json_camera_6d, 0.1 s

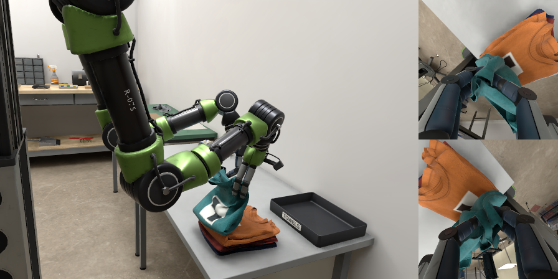R 90 151 914, -34 93 12, -30 2 -95, 5, tips 0 -12 144, 12 9 146, -12 10 146. L 39 118 1024, -35 93 12, 88 37 -31, 2, tips 0 9 143, 12 -10 145, -12 -10 145. Base. Camera 1372, 5 -96 -27
{"right": {"position": [0.090, 0.151, 0.914], "rotation": [0.891, 0.362, -0.274, -0.300, 0.017, -0.954], "gripper": 0.005, "thumb": [0.000, -0.012, 0.144], "index": [0.012, 0.009, 0.146], "middle": [-0.012, 0.010, 0.146]}, "left": {"position": [0.039, 0.118, 1.024], "rotation": [0.330, -0.002, 0.944, 0.879, 0.367, -0.306], "gripper": 0.002, "thumb": [0.000, 0.009, 0.143], "index": [0.012, -0.010, 0.145], "middle": [-0.012, -0.010, 0.145]}, "base": [0.000, 0.000, 0.000]}

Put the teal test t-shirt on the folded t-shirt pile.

{"right": {"position": [0.117, 0.174, 0.933], "rotation": [0.880, 0.391, -0.270, -0.290, -0.007, -0.957], "gripper": 0.000, "thumb": [0.000, -0.001, 0.139], "index": [0.012, 0.000, 0.142], "middle": [-0.012, -0.001, 0.141]}, "left": {"position": [0.066, 0.140, 1.044], "rotation": [0.321, 0.021, 0.947, 0.871, 0.387, -0.304], "gripper": 0.000, "thumb": [0.000, 0.000, 0.139], "index": [0.012, -0.001, 0.141], "middle": [-0.012, -0.003, 0.142]}, "base": [0.000, 0.000, 0.000]}
